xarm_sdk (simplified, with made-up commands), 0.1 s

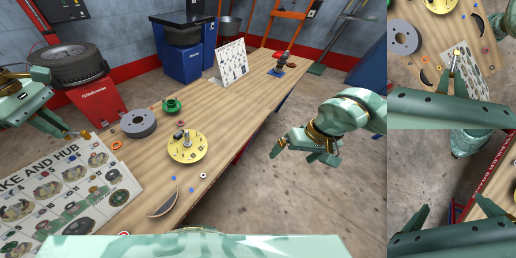R 337 -330 191, 0 0 -100, 13 99 0, 110. L 348 351 319, 0 -14 -99, -100 -5 1, 13. Base. Head 0 50. Camera 131 0 584, 64 0 -77, 0 -100 0
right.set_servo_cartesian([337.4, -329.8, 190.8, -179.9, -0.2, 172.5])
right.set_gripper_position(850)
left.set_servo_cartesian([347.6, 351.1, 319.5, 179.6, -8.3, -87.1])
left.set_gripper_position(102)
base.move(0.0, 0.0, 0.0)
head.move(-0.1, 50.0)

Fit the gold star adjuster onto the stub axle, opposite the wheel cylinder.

right.set_servo_cartesian([337.5, -329.9, 190.7, -180.0, -0.2, 172.5])
left.set_servo_cartesian([359.6, 298.1, 309.4, 180.0, -8.9, -80.3])
left.set_gripper_position(0)
base.move(-0.1, 0.2, 0.0)
